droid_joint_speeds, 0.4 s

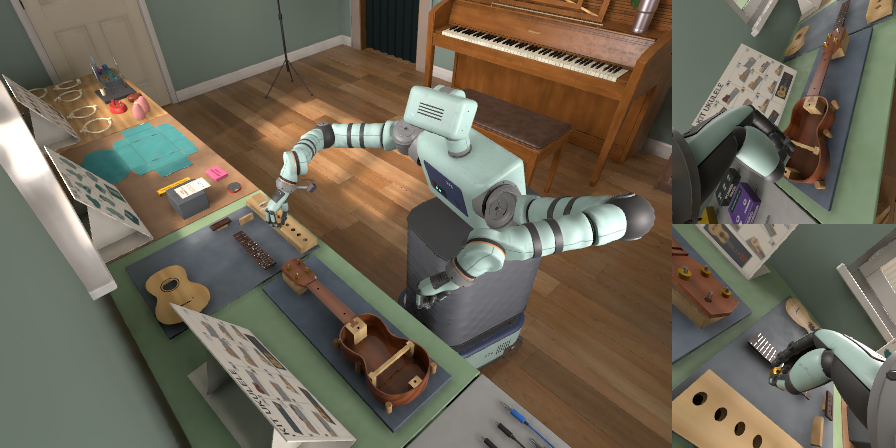R joints 84 65 -46 102 90 -90 67, 645 -192 114, 0 0 -100, 97 24 0, 7, tips 12 29 104, 20 48 106, 5 48 105. L joints 61 131 -36 124 135 -51 17, 472 354 202, -1 0 -100, -94 34 1, 0, tips 18 -37 68, 15 -41 105, 5 -37 62. Torso joints 90. Base. Camera 885 831 1003, -29 -69 -66, -90 44 -7

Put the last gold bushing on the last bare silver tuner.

[0.33, -0.55, -0.26, -0.16, -0.15, -0.26, 0.49, 1.00, 0.000, 0.000, 0.000, 0.000, 0.000, 0.000, 0.000, 0.000, 0.000, 0.00, 0.00, 0.00, 0.00, 0.00, 0.00, 0.00, 1.00, 0.000, 0.000, 0.000, 0.000, 0.000, 0.000, 0.000, 0.000, 0.000, 0.000, 0.000, 0.000, 0.000]
